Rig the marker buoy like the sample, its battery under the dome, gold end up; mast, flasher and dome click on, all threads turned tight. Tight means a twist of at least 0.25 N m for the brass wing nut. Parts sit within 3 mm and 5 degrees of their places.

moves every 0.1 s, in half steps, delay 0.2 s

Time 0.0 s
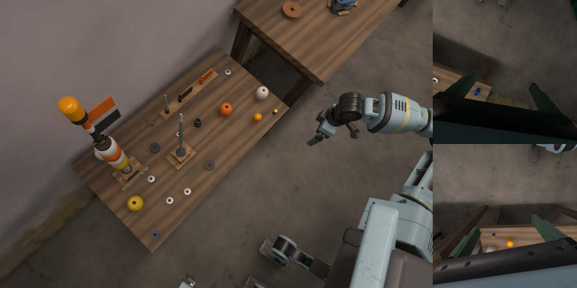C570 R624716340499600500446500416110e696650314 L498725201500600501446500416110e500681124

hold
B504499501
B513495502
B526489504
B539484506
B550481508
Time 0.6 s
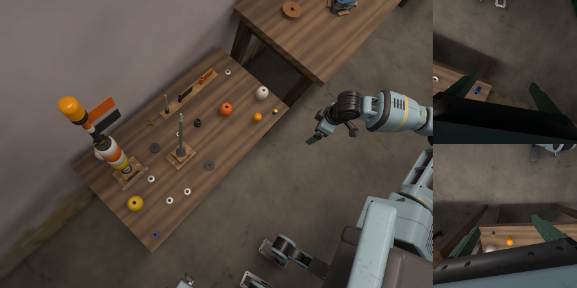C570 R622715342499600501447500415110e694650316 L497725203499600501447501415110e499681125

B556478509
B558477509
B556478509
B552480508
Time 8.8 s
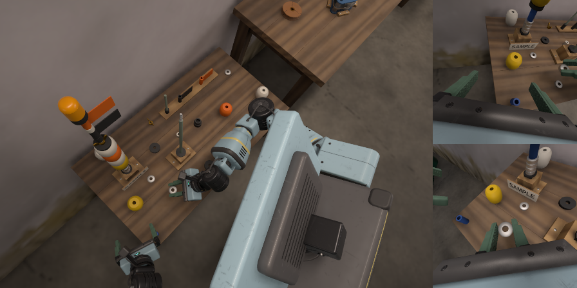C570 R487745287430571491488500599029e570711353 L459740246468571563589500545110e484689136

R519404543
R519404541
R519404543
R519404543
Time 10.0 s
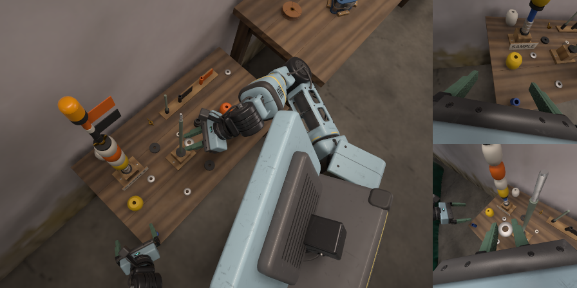C570 R499682314430571491488501599029e585674371 L459740246468571563589500545110e484689136

R517406543
R517412539e516458501
R514430531e512462499
R509450521500500500500
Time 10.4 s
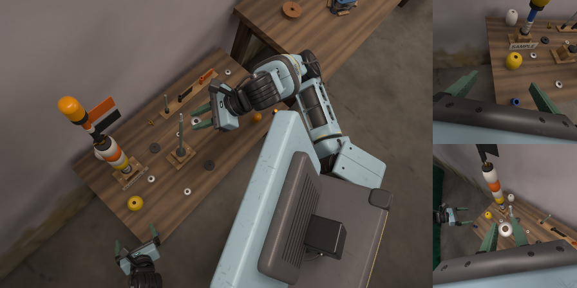C570 R504661323430571491488500599029e589664372 L459740246468571563589500545110e484689136

R505472512
R502486506
R500494504
hold
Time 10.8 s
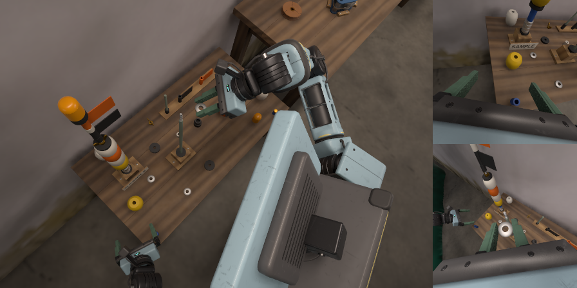C570 R506652327430571491488500599029e591659372 L459740246468571563589500545110e484689136

R500500500
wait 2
R478506496
R452512493
R439522490
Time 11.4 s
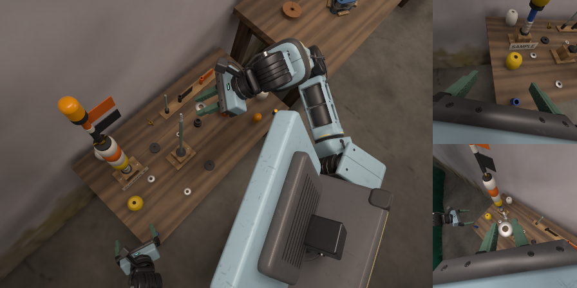C570 R505651327430571491488500599029e591658372 L459739246468571563589500545110e484689136

R441528490
R462542493
R486550497
R498552500
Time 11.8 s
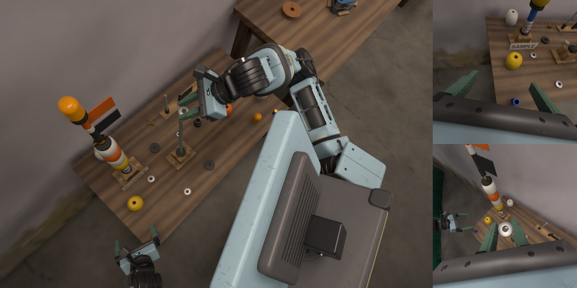C570 R493656325430571491488500599029e582660369 L458740246468571563589500545110e484689136

R500548500
R500546500
R500550500
R502568500e520530507
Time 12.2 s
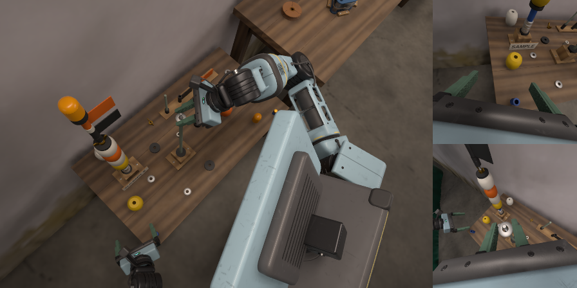C570 R492667325430571492488500599029e583666370 L459739246468571563589500545110e484689136

R502590500e524542508
R500604500e528548508
R500608500
R500608500
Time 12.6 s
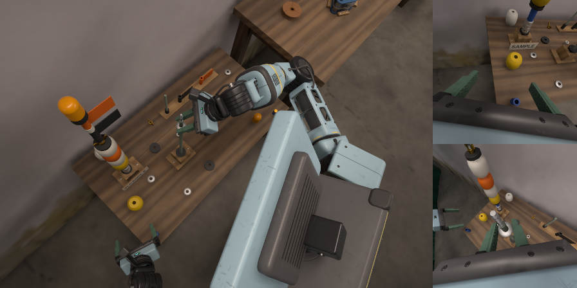C570 R492684325430571492488500599029e587673372 L459740246468571563589500545110e484689136

R502610500
R500610498
R500610500
R500610500
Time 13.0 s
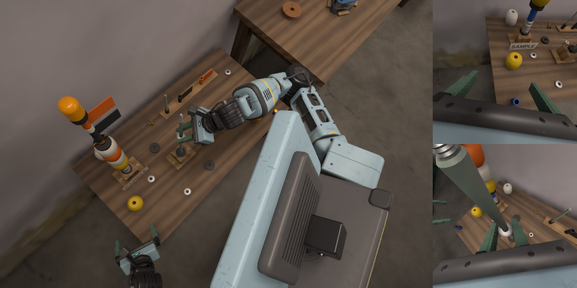C570 R492707325430571492488500599029e592684372 L458740246468571563589500545110e484689136

R500610500498500500500
R500608500
R500604500
R502590498
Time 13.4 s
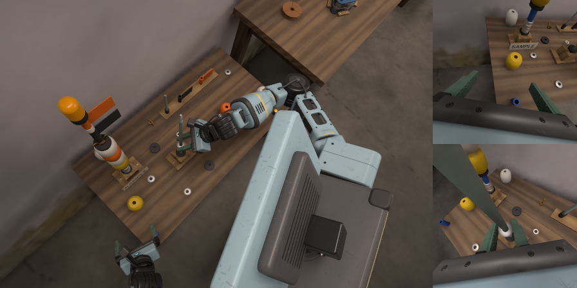C570 R492728325430571492488500599029e595695371 L459740246468571563589500545110e484689136

R500572500
R500550500
R500532498500500502516
R500516498
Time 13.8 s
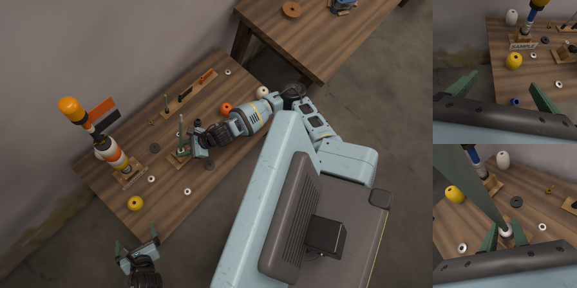C570 R492749326430571492488500599029e597703368 L459740246468571563589500545110e484689136

hold
R500500502
hold
hold
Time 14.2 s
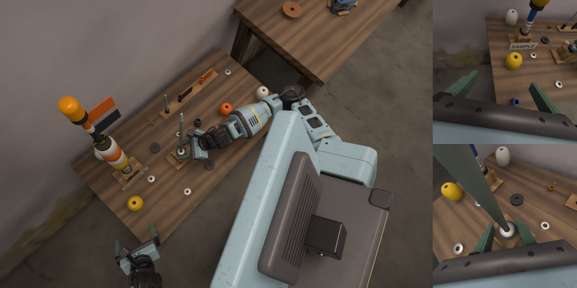C570 R492752325430571492488500599045e598706367 L458739246468571563589500545110e484689136

hold
hold
R524488502 L503502520500500502460
R549478510 L505504544500498502460
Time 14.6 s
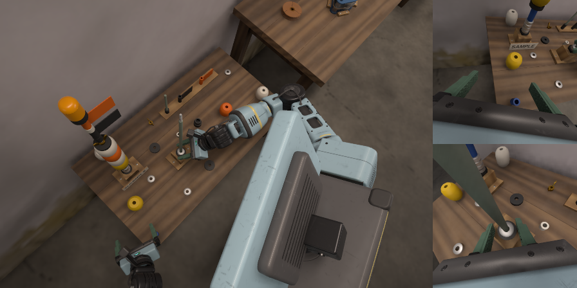C570 R492752326430571492488500599045e598706367 L459740246468571563589500545110e484689136

R562482536500508500500 L509506573500498500460
R560490564500516500500 L509510593500498500460
R552500588500524498500 L513516605500498500470e467536604
R547506602500528498500 L515522605e474534606
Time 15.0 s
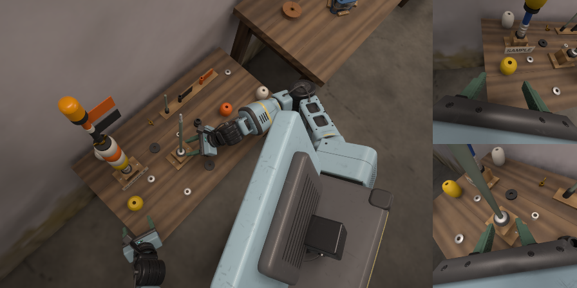C570 R502749331429571495492500600045e606702370 L460741257467571563589500546070e480693144

R544510609500530500500 L515530601500498500500e484536605
R544510611500530500500 L517538597500496502500e495540602
R544510609500530500500 L515544593500488502500
R544508609500530500500 L514546583502480500500
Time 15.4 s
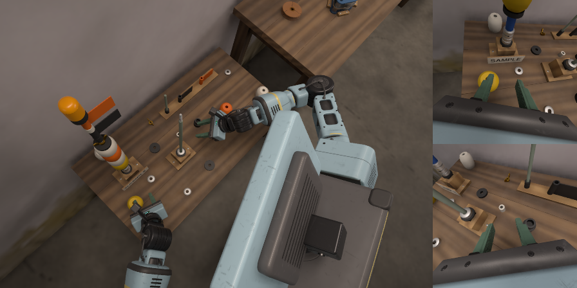C570 R513750352430571509513500599045e621696372 L463746280466571562588500548047e474700166

R546510608500530500500 L512538563502482500500
R546510610500532500500 L507528543500486502500
R544510609500532500500 L502518524500492502500
R544510609500530500500 L503512512500494500500
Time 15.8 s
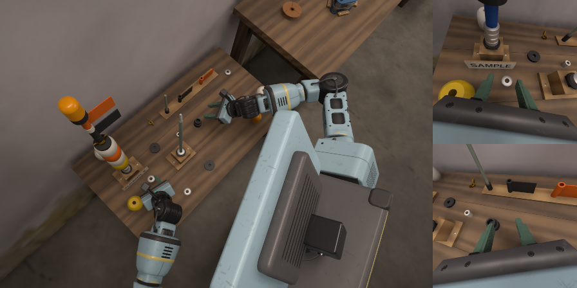C570 R523752376434571524535500594045e631690371 L465755296459571558582500557047e477710186

R546510610500530500500
R546510608500530500500 L500502502
R548510608500530498500
R548510608500530498500 L500500500
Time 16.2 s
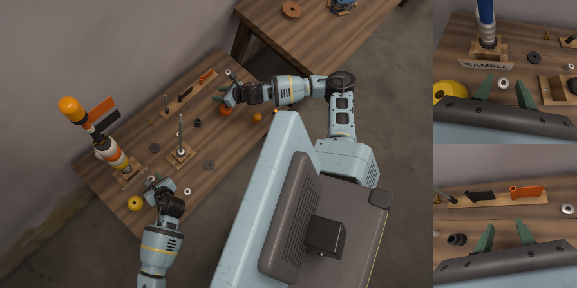C570 R533754400441571538555501584045e635686371 L466757298457571556580500561047e479712191

R546510608502532500500
R545510599502530500500
R534506579500522500500e490500503
R524504556500516500500
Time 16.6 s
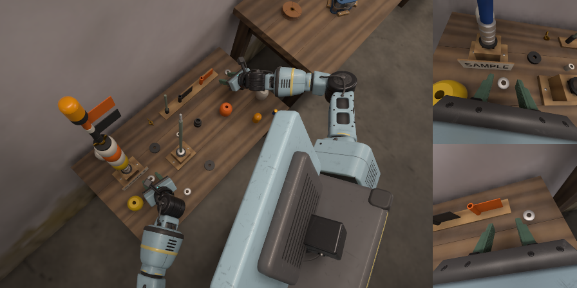C570 R543756422451571551572500569045e636686371 L466757298457571556580500560047e479712191

R514502535500510500500
R509502519500506498500
R503500508
R502500502
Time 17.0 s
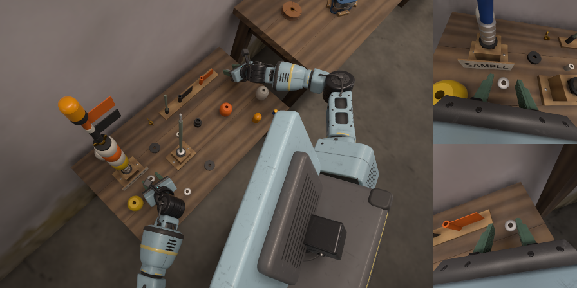C570 R548757433457571555579501561045e634686371 L466757298457571556580500560047e479712191

hold
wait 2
L498512504
L498524506
L497534508
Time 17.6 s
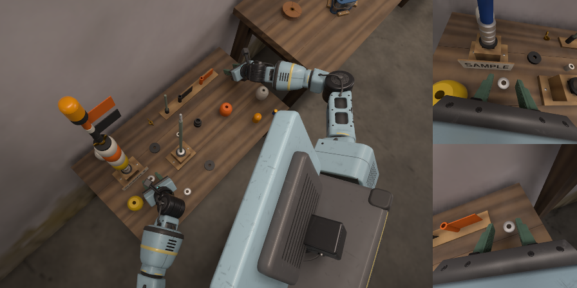C570 R548757434457571556580500561045e634687371 L466757298457571556580500560047e478712191

L495538510500502498500
L495532510
L496522506500500500500
L498512502
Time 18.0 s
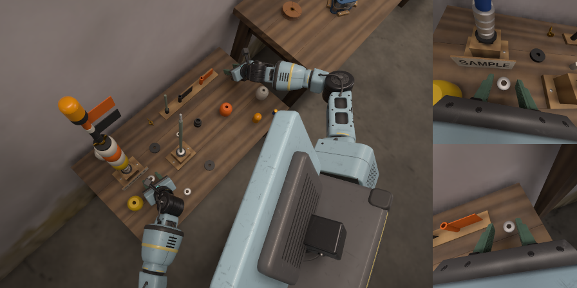C570 R548757434458571556580500561045e634687371 L465762300457571556580500560047e480714193

hold
hold
hold
L500500500500500500476
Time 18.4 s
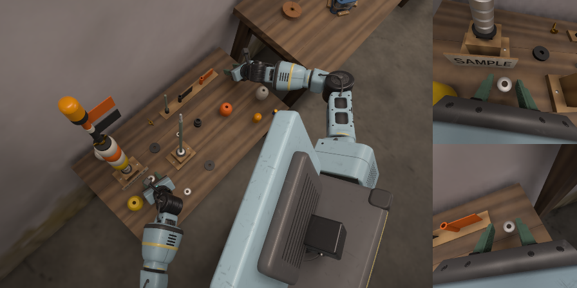C570 R548757434457571556580500561045e634687371 L464766301458571557580500560047e481716194

hold
hold
hold
hold
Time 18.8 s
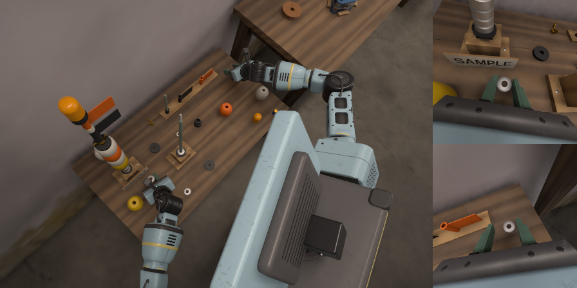C570 R548757434457571556580500561045e634687371 L464766301458571557580500560030e481716194

hold
L502472502500500500490
L504442504
L511412509500502500500
L523400512
L531392514500504500500
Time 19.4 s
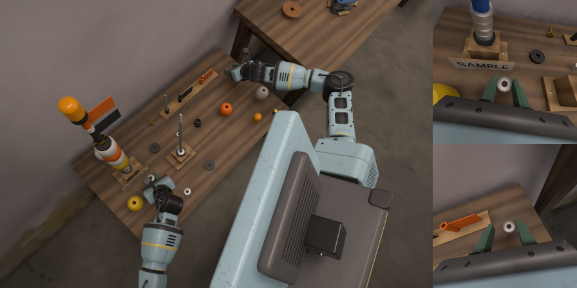C570 R548757434457571556580500561045e634687371 L465760301458571557580500560030e480713194

L535392515500506500500
L533392516500506500500
L533394516500504500500
L535392517500504500500
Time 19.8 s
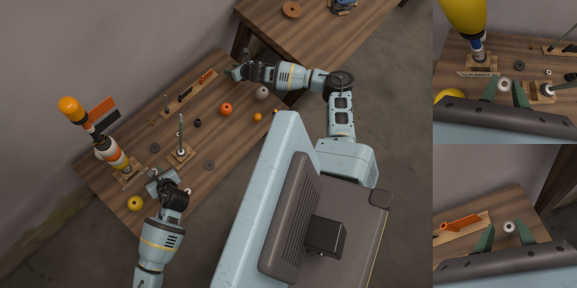C570 R548757434457571556580500561045e634687371 L471738304459571558582500557030e475704196

L535392517500504500500
L533392516500504500500
L533394516500506500500
L535394517500506500500
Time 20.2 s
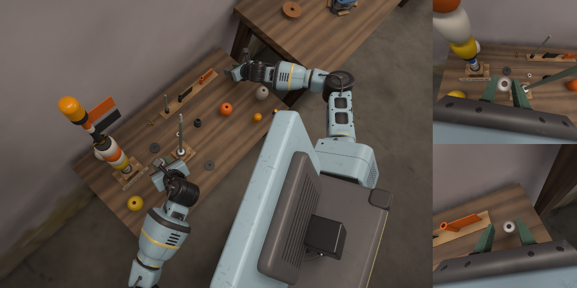C570 R548757434457571556580500561045e634687371 L478715307461571559584500555030e473693203

L535394515500504498500
L535392515500504498500
L533392516500506500500
L533392516
